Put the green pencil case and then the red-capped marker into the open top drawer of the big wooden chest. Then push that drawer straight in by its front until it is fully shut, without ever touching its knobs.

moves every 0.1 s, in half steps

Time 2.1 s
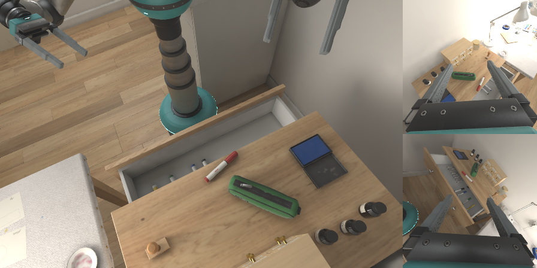C563 R411603361576547456475459412080e357618438 L536565321470553420405490529080e566591401

hold
L500508496502496501500
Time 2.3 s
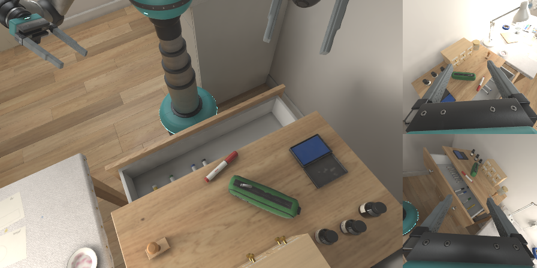C563 R411603361576547456475459412080e357618438 L536565321471553420405490528080e566591401

L497522490504490501500
L496538483507482503500
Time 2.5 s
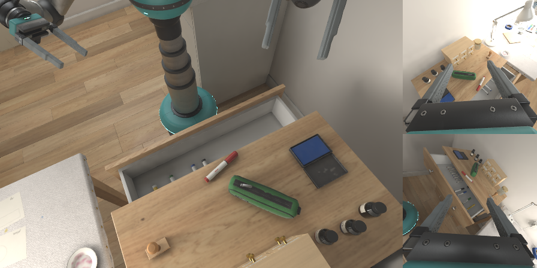C563 R411603361576547456475459412080e357618438 L536567320473554420404489525080e566591401

L496552477510476506500
L495562473512472507500
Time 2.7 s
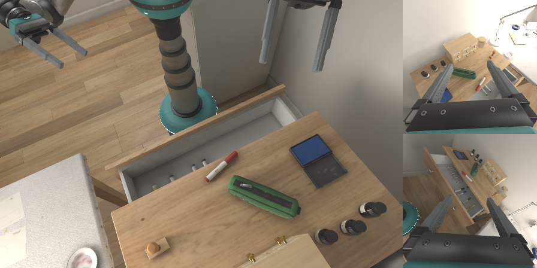C563 R411603361576547456475459412080e357618438 L535573317479556420402486516080e566592401

L496566471514470508500
L494568470515468506500
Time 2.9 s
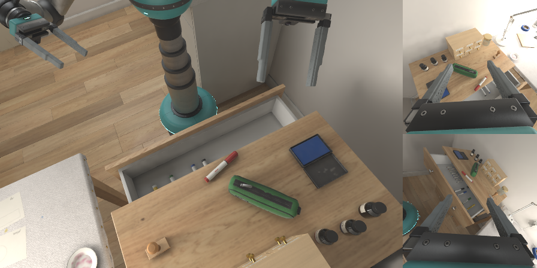C563 R411603361576547456475459412080e357618438 L535582313488561422402482501080e566592402

L494570472515468506500
L494570472514468508500
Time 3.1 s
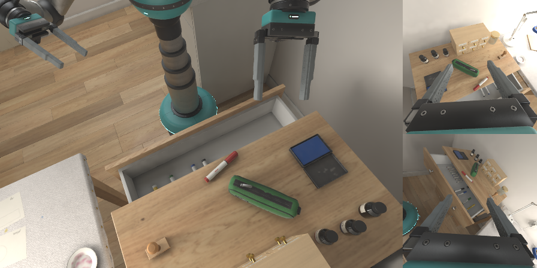C563 R411603361576547456475459412080e357618438 L534589310496565424403481488080e566590401

L494568472514468508500
L494568472514468508500
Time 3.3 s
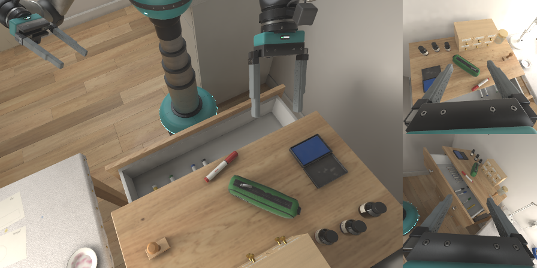C563 R411603361576547456475459412080e357618438 L533597307503570428405479475080e566586400

L494568472514468508500
L493568474514468508500
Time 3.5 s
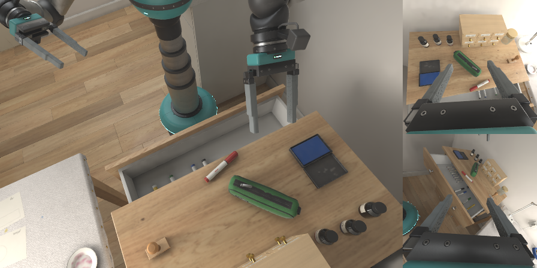C563 R411603361576547456475459412080e357618438 L532604304510573433410478463080e566578397

L493568474514468508500
L492570476514468508500
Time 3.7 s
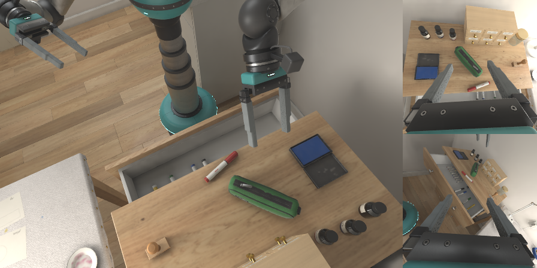C563 R411603361576547456475459412080e357618438 L532610302514576437414478454080e564568393

L492570476514468508500e448428440
L490568475514468508500e443454436
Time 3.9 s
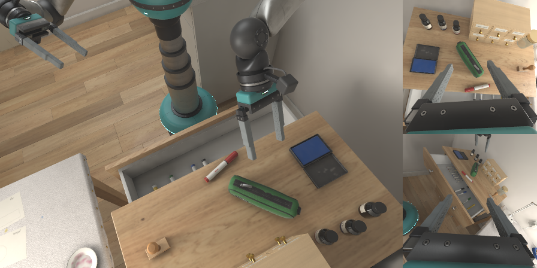C563 R411603361576547456475459412080e357618438 L531617299520580444421479443080e558559387

L489566472514468508500
L488568474514468508500
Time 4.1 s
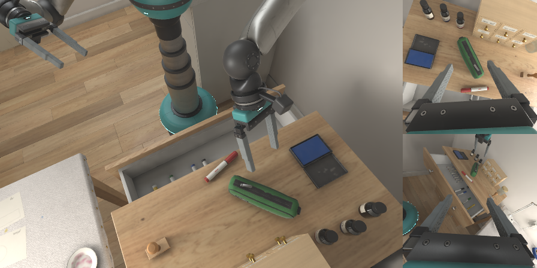C563 R411603361576547456475459412080e357618438 L530627295525584453431481430080e551555379

L488568474512468507500
L490566477512470507500
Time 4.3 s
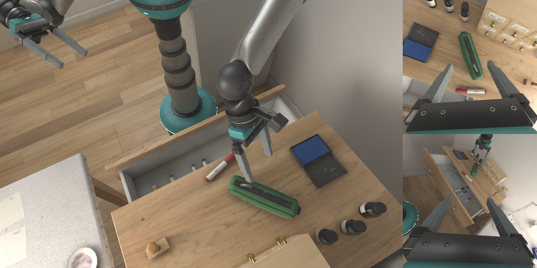C563 R411603361576547456475459412080e357618438 L529634293528587460441483421080e543555372

L490562477512472507500e429514445
L490552481510476506500e438518455
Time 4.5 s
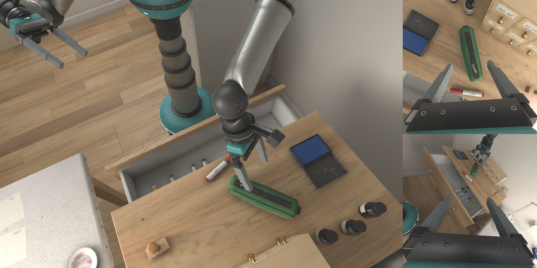C563 R411603361576548456475459412080e357618438 L528641290530590468450486415080e536557366

L490540486509482505500
L495524492505488504500
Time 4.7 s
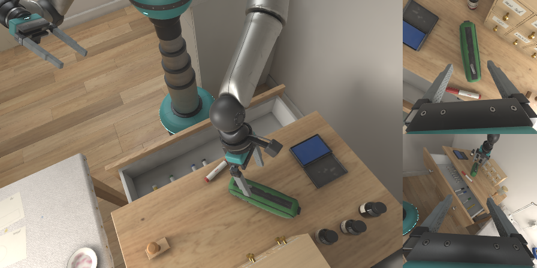C563 R410603361576547456475459412080e357618438 L527644289530591472455487412080e531559362

hold
L500500500
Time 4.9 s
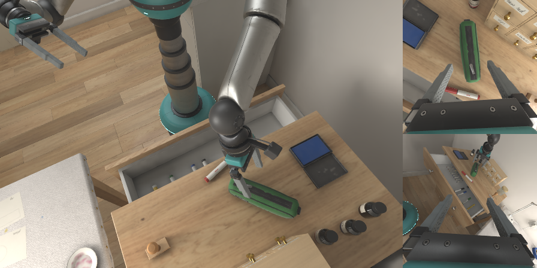C563 R411603361576547456475459412080e357618438 L527645289530591473457488411080e529560361

hold
hold
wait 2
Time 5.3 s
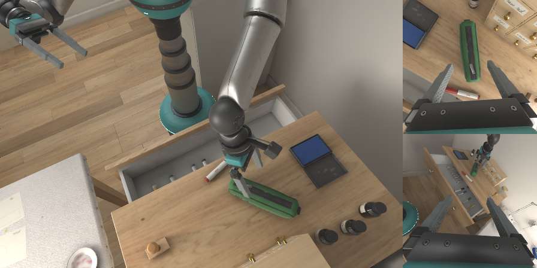C563 R411603361576547456475459412080e357618438 L527645289530591473457488411080e529560361

R500504500
R500510500e500510500 L502498501e501504503
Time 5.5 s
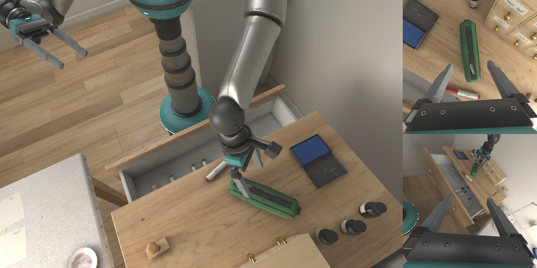C563 R411604361576547456475459412080e357618438 L527645289530591473456488411080e529560361

R500516500e499518497 Le503508503
R500520500e499522497 Le503512503
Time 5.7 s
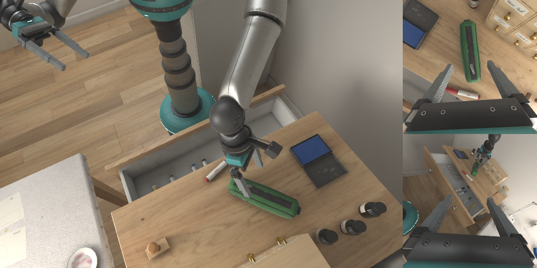C563 R411606361576547456475459412080e357620438 L527645289530591473456488411080e530561362

R500524500e500524500 L501498498e502514505
R500530500e500530500 Le504518506
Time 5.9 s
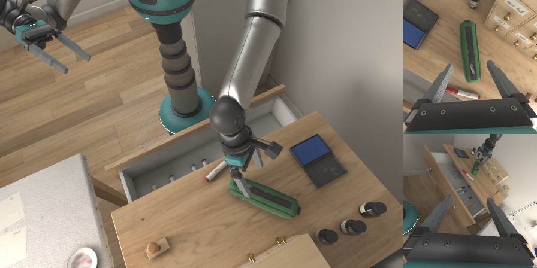C563 R411609361576547456475459412080e357623438 L527645289530591473456488411080e530563362

R500536500e500536500 Le504520506
R500538500e500538500 Le503522508
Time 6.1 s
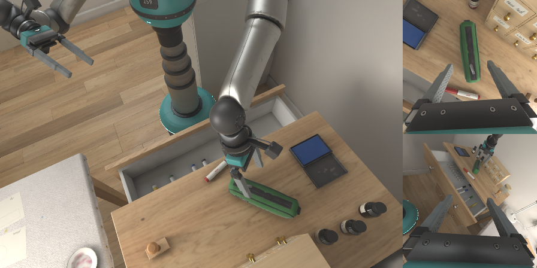C563 R411613361576547456475459412080e357627438 L527645288530591473456488411080e531565363

R500538500e500540500 L500498500e503524508
R500540500e500540500 Le503524508
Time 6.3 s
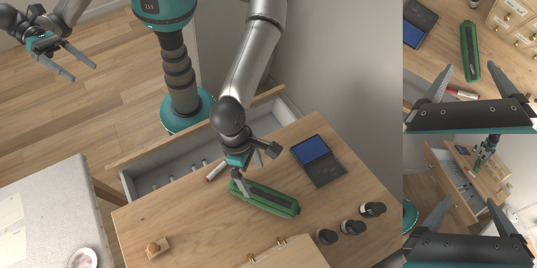C563 R411616361576547456475459412080e357631438 L527645289530591473457488411080e531567364

R500542500e500542500 Le502524507
R500542500e500542500 Le502526507
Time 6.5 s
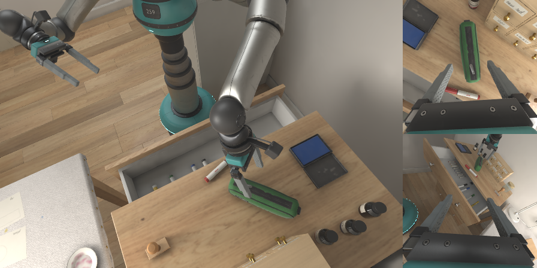C563 R411622361576547456475459412080e357636438 L527645289530591473456488411080e532570365

R500540500e500542500 L500500500501500498500e500526506
R500538500e501538498 Le500526506
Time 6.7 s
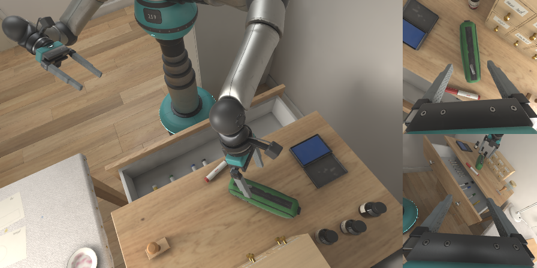C563 R411626361576547456475459412080e357640438 L527645289530591473456488411080e532573366

R500534500e500536500 Le500524506
R500530500e498530499 Le500520504
